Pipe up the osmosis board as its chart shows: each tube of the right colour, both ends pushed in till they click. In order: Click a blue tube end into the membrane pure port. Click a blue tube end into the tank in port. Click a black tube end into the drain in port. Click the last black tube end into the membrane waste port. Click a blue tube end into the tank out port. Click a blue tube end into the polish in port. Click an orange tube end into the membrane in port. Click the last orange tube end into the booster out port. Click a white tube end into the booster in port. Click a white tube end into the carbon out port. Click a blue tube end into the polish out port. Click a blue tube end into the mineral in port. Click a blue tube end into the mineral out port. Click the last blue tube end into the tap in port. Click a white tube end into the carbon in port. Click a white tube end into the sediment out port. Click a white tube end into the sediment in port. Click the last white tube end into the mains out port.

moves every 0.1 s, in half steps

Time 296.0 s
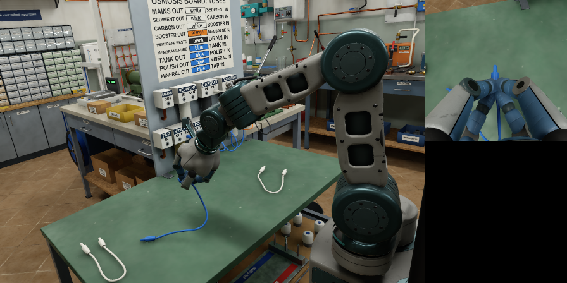C520 R476597448459577549587549496000t500492660i510500660m500511658r487500657e558518381

R558468606499496497500
R544476614499496497500
R529484619501494498500
R518488621503492499500
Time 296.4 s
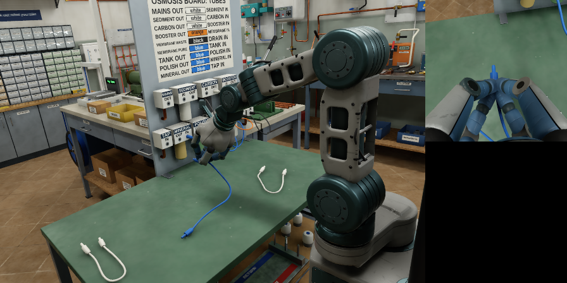C520 R486592471458578547588548499000t500492660i510500660m500511658r487500657e556518387

R505494623503488499500
R495500626503488499500
R485504624504488499500e458520604
R476506619506488500500
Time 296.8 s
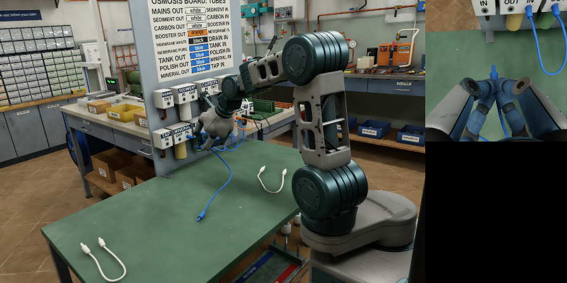C520 R485592497456578545588547507000t500492660i510500660m500511658r487500657e547520408

R464508610508490503500
R456508605509496505500
R453506583507498505500
R454500556
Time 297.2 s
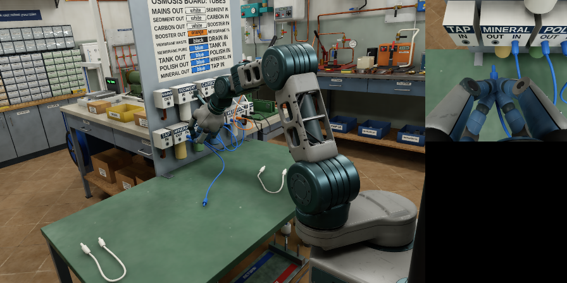C520 R477593519453575546587547513000t500492660i510500660m500511658r487500657e540525427

R468500529504500501500
hold
hold
hold
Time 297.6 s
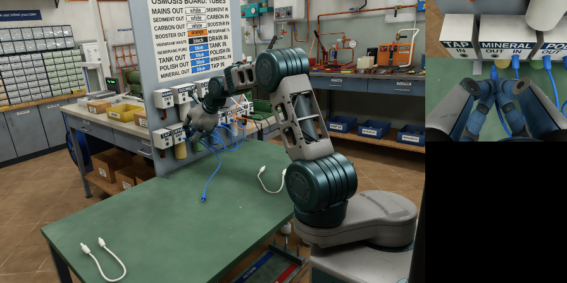C520 R474593522452574547587547514000t500492660i510500660m500511658r487500657e538527431

hold
hold
hold
hold
